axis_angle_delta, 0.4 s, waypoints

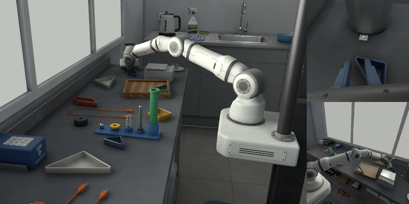R 773 -525 30, 28 -70 -66, -93 -37 0, 27. Base. Camera 151 1356 546, 22 -91 -34, -97 -24 2

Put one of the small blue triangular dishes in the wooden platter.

position: 0.3 0.1 -0.1; rotation: 0.00 0.03 1.00 1.2; gripper: 2.7
base: 0.0 0.0 0.0
